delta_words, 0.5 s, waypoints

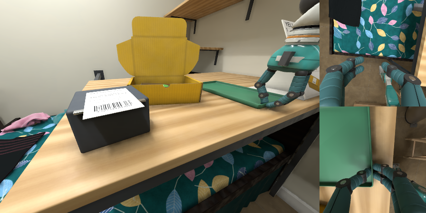R 326 120 307, -3 100 6, 41 7 -91, 1, tips 0 -11 146, 12 8 147, -12 7 147. L -436 -4 70, -8 98 17, 90 0 44, 39, tips 0 29 145, 12 -28 146, -12 -28 146. Base. Head -26 24. Camera 980, 0 41 91, 100 0 0

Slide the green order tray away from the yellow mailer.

R left 9 down 2 away 47 tipaway 0 close 1t500508496i500494497m500493496 L right 0 open 1t500500500i500499500m500499500 B500500500 E500501
